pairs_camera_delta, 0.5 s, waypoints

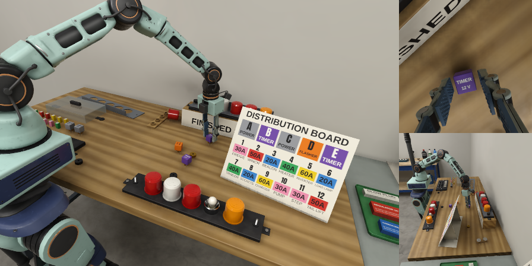R 47 6 1038, 2 82 57, 68 41 -61, 42. Base. Camera 558, 8 -87 -49

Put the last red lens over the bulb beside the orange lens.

position x=-1 y=-49 z=-25 rotation rx=+0.0 ry=+1.2 rz=+0.6 | base forward=+0 left=+0 turn_left=+0.0
